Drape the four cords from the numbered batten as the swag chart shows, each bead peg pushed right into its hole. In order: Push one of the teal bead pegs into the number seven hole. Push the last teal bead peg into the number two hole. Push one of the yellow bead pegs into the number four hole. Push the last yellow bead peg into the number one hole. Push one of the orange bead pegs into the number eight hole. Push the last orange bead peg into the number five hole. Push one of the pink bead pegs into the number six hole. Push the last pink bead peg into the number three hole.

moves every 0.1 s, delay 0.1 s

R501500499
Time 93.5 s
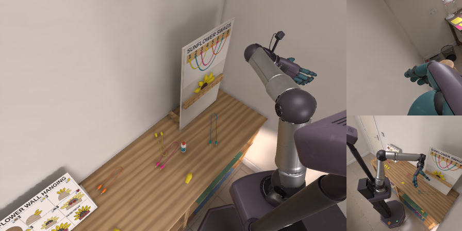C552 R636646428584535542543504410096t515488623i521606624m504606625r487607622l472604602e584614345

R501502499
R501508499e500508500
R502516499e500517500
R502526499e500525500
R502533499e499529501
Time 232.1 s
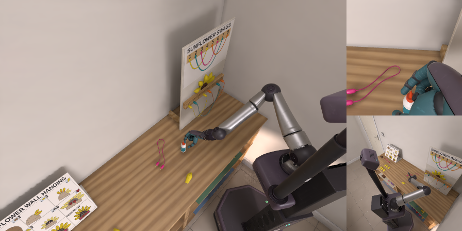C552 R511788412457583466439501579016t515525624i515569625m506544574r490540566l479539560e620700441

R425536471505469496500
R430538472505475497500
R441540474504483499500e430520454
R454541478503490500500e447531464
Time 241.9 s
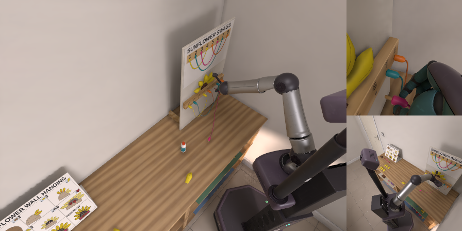C552 R573756506467588535573500569004t516533624i516560625m506544567r490542561l479540555e620659416

hold
hold
hold
R499498503499498499500
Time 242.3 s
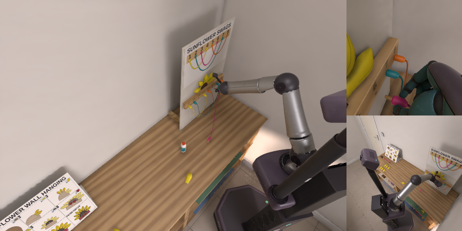C552 R573756506467588535573500569004t516533624i516560625m506544567r490542561l479540555e620659416

R496497507498496498500
R494497509
R494498509
R494499507
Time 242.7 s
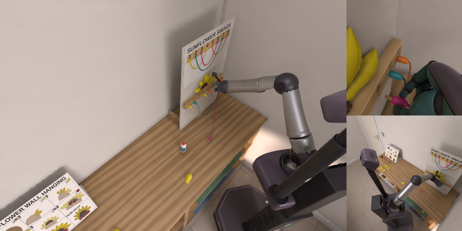C552 R571756508467589533571500571004t516533624i516560625m506544567r490542561l479540555e621660418

R495499506
hold
hold
R500499500
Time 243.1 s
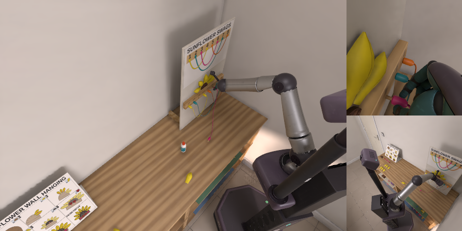C552 R569756510468589532570500571004t516533624i516560625m506544567r490542561l479540555e620662419

hold
hold
hold
hold
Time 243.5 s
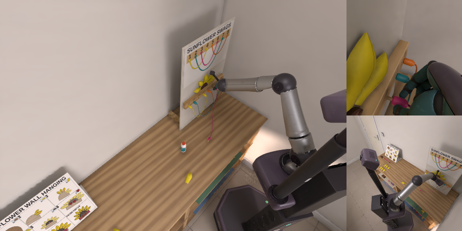C552 R569756510467589532570500571004t516533624i516560625m506544567r490542561l479540555e620662419

hold
hold
R500499500
R498499501t500506498i501493498
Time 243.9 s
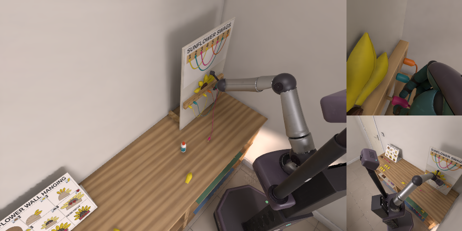C552 R569756510467589532570500571004t516533624i516560625m506544567r490542561l479540555e620662419

R495500501t500511497i502488497m500501499r500500499l500501499
R493500502t501513496i502487495m500501498r500501497l500501498
R493500502t502514496i503486495m500500497
R493500502t501506498i501493497m500500497r500501497l500501498
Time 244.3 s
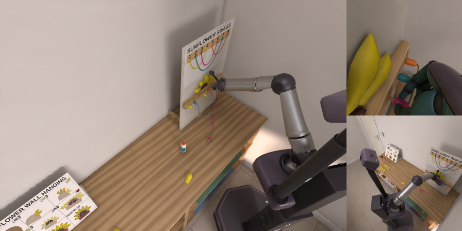C552 R568756511468589533570500571000t516540622i517555623m506544566r490542559l478541554e619663420

R492500502t500498501i500501501m500500499r500500499l500500499
R491501503m500500502r500499502l501500501
Rm500500504r500499503l501499502
R496501500t499501500i500496499m500500504r500499503l501499503
